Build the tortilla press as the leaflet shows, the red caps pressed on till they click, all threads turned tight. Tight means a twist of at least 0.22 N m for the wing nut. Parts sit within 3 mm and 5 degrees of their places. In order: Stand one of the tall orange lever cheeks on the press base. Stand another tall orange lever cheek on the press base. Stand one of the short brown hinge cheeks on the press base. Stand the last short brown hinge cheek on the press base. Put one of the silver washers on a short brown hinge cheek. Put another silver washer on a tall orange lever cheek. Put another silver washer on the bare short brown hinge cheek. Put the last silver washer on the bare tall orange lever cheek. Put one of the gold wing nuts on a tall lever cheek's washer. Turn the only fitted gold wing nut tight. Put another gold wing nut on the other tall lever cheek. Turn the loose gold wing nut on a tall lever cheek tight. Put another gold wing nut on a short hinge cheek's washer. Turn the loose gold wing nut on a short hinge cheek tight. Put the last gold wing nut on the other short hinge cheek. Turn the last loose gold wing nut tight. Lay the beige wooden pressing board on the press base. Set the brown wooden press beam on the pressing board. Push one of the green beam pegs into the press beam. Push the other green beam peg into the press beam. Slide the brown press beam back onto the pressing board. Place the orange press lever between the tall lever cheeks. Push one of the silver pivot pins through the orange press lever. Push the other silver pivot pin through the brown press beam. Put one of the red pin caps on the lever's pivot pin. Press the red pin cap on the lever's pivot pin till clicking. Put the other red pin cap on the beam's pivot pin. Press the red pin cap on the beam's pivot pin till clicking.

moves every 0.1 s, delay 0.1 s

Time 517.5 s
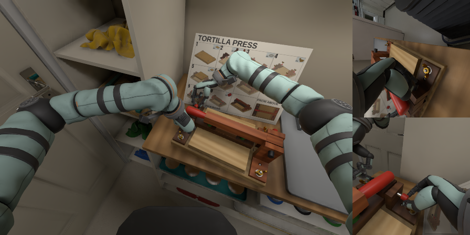C552 R523605353478584451409500541004t513528604i513552605m506538554e589565302 L509604324503586550422470555000t517463568i514459605m505463562e420566306

R498499495 Li499499500
R499499496
R499498496
R499498496 Li499497501
R499499498
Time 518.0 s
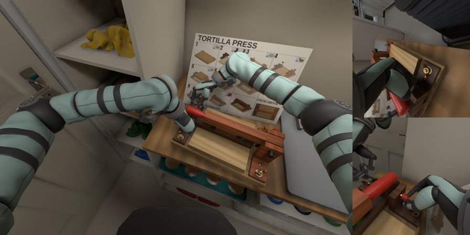C552 R522605351478584451409500540004t513528604i513552605m506538554e590565302 L509604324503586550422470555000t517463568i514459605m505463562e420566306

hold
Li499498500
Rt501505499i500494499 Li500499500
Rt501503499i500497499 Li499498500
Rt500501500i501500500 Li500502499
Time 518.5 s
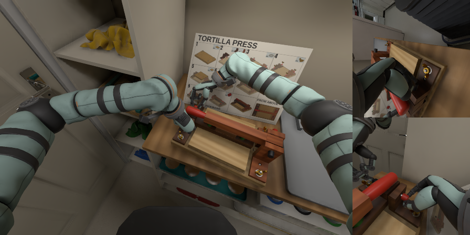C552 R522605351478584451409500540004t512528604i513552605m506538554e590565301 L509604324503586550422470555000t517463568i514459604m505463562e420566306

Rt500499500i500501500 Li500503499
Rt500498500i500502500 Li501504498
Rt500498500i500502500 Li501505498
Rt500498500i500503500 Li501505498
Rt500497500i500501500m500500502 Li500501500
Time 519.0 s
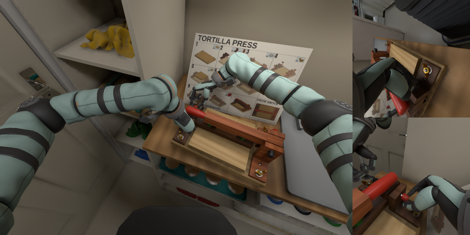C552 R522605350478584451409500540008t512525604i513554605m506538554e590565301 L509604324503586550422470555000t517463568i515463603m505463562e420566306

Ri500501500m500499504 Li500502500
R501498500t501498500m499500505 Li500503499
R502498503m499500505 Li501504498
R502498505i499500500m500500502 Li501504498
R503499505i499500500m500500502 Li500501499
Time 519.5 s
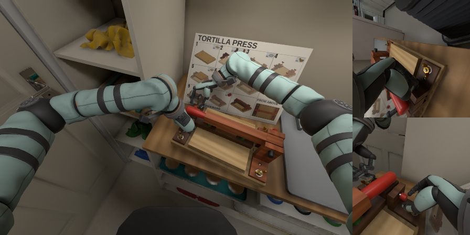C552 R523605352478584450408500540011t513523604i513556605m505537560e589565302 L509604324503586551422470555000t517463568i516467601m505463562e420566306

R503499503t500505500i500496500m500499502 Li499495503
R502498499i500495500 Li498493504
R502498497t500505500i500495500 Li499493503
Rt500505500i501495500
R503499498t500504500i501495500 Li499493503
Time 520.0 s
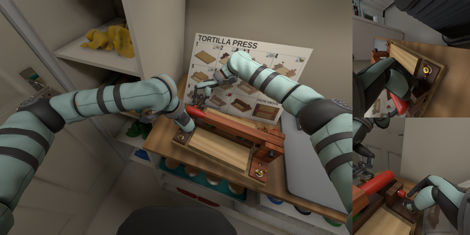C552 R524605353478584451409500540003t513527604i513551605m505536562e589565302 L509604324503586551422470555000t517463568i515465602m505463562e420566306

Rt500504500i501495500 Li498492503
R502498498t500505500i500495500
Ri500495500 Li498491503
Rt499505500i500496499 Li498490503
Rt500504499i501495499
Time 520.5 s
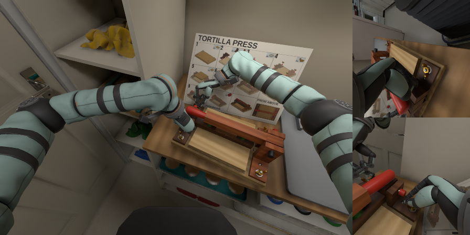C552 R525605352478584451409500540000t513533605i514545606m505536562e590565302 L509604324503586551422470555000t517463568i515464603m505463562e420566306

Rt501513495i502486495m500500499 Li498489504
Rt501506498i501495498m500500497 Li498489504
hold
Rt500503499i500499500
Rt500503499i500501500 Li499494501
